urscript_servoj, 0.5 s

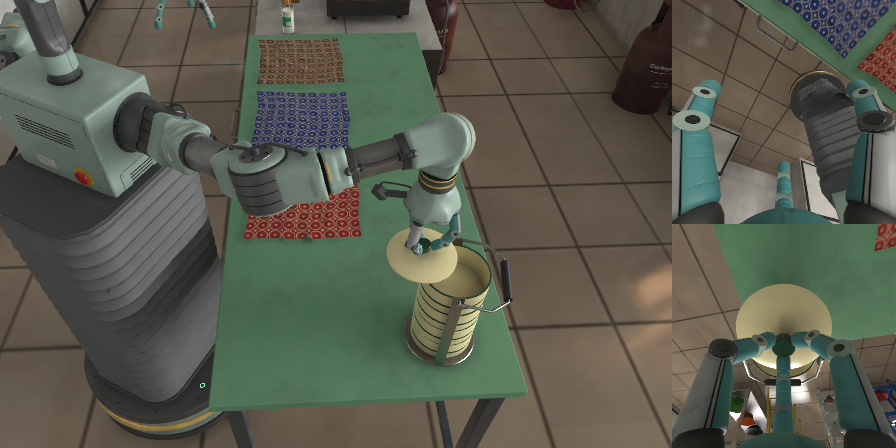R joints 53 123 -56 64 -117 124 97, 60 -770 1109, 0 0 -100, 98 -19 0, 22, tips 0 -19 146, 16 9 146, -17 9 146. L joints 119 21 -98 84 -104 118 -68, 507 90 1141, 0 0 -100, 0 -100 0, 142, tips 0 82 147, 71 -41 147, -71 -41 147. Torso joints 348. Base. Camera -576 -898 1847, 61 29 -74, 44 -90 1
servoj([0.9325, 2.1402, -0.9710, 1.1242, -2.0490, 2.1690, 1.6886]) # right
rq_move(215) # right
set_thumb([0.000, -0.019, 0.146]) # right
set_index([0.016, 0.009, 0.146]) # right
set_middle([-0.017, 0.009, 0.146]) # right
servoj([2.0687, 0.3742, -1.7034, 1.4600, -1.8149, 2.0644, -1.1877]) # left
rq_move(0) # left
set_thumb([0.000, 0.082, 0.147]) # left
set_index([0.071, -0.041, 0.147]) # left
set_middle([-0.071, -0.041, 0.147]) # left
set_torso([0.348])
set_base([0.000, 0.000, 0.0000])

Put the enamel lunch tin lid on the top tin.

servoj([0.7226, 2.0215, -0.8479, 0.8097, -2.0375, 2.1700, 1.5210]) # right
rq_move(242) # right
set_thumb([0.000, -0.006, 0.140]) # right
set_index([0.000, -0.001, 0.137]) # right
set_middle([-0.001, -0.002, 0.137]) # right
servoj([2.0687, 0.3749, -1.7032, 1.4609, -1.8149, 2.0644, -1.1875]) # left
